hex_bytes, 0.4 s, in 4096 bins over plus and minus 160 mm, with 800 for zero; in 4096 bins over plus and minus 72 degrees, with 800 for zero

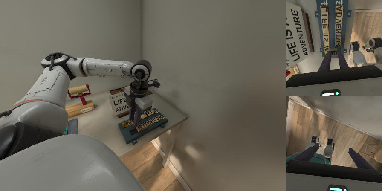R 272 225 -76, 0 100 0, 70 0 -71, 128. L -47 364 321, -17 99 3, 64 13 -76, 27. Base. Head 45 34. Camera 451, 0 56 83, 100 0 0

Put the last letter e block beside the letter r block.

8008008008008008000007CB8B48EE8188138C7FFF800800800800800
